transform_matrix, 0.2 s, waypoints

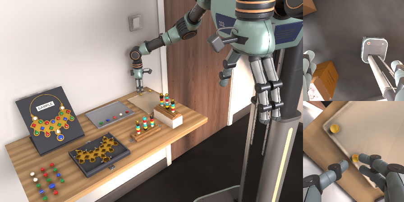R 343 -609 43, 0 0 -100, 23 97 0, 17, tips 0 -17 145, 12 16 146, -12 17 147. L 349 383 496, 0 0 -100, 0 -100 0, 126, tips 0 75 145, 12 -74 147, -12 -74 147. Base. Camera 630 745 739, -22 -84 -49, -95 29 -8
right matrix: -0.973 0.231 0.002 0.343 0.231 0.973 -0.004 -0.609 -0.002 -0.003 -1.000 0.043; gripper: 0.017; thumb: 0.000 -0.017 0.145; index: 0.012 0.016 0.146; middle: -0.012 0.017 0.147
left matrix: 1.000 0.000 -0.002 0.349 0.000 -1.000 0.000 0.383 -0.002 0.000 -1.000 0.496; gripper: 0.126; thumb: 0.000 0.075 0.145; index: 0.012 -0.074 0.147; middle: -0.012 -0.074 0.147
base: 0.000 0.000 0.000

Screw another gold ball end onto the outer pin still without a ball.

right matrix: -0.973 0.231 0.001 0.343 0.231 0.973 -0.004 -0.608 -0.002 -0.003 -1.000 0.033; index: 0.012 0.016 0.147
left matrix: 1.000 0.000 -0.001 0.349 0.000 -1.000 0.000 0.383 -0.001 0.000 -1.000 0.496
